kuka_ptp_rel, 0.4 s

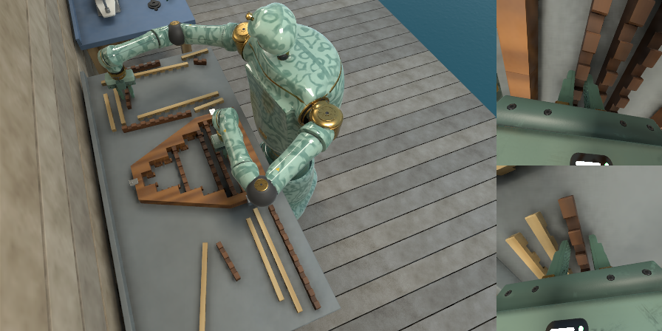R joints 84 54 -66 68 116 -117 -24, 576 -453 18, 0 0 -100, -96 27 0, 32. L joints 96 22 -90 126 121 -111 40, 349 45 21, 0 0 -100, 99 -17 0, 16. Torso joints 258. Base. Camera 653 669 1080, -28 -44 -86, -85 52 1

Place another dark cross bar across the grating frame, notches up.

R: PTP_REL {A1 -0.04, A2 0.08, A3 0.02, A4 0.10, A5 0.02, A6 0.03, A7 -0.01}
R: GRIP(2.8)
L: PTP_REL {A1 0.16, A2 -0.15, A3 -0.03, A4 -0.12, A5 0.33, A6 -0.05, A7 0.00}
L: GRIP(30.8)
